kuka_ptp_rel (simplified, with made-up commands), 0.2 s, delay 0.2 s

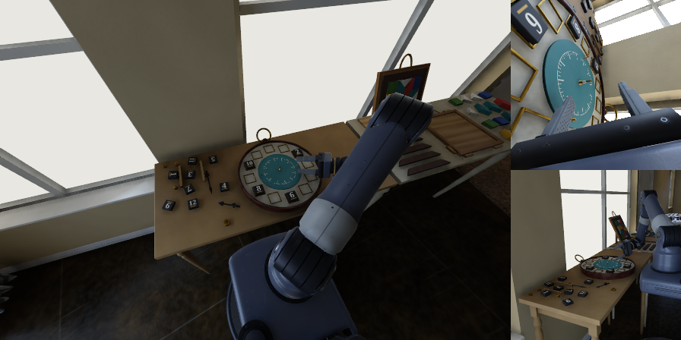R joints 58 64 87 59 90 -64, 411 -196 98, 49 83 -25, 12 22 97, 72. Torso joints 516. Base. Camera 10 130 734, 56 -18 -81, -30 -95 0

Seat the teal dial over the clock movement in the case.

PTP_REL {A1 0.05, A2 0.77, A3 -0.21, A4 -0.04, A5 -0.26, A6 -0.49}
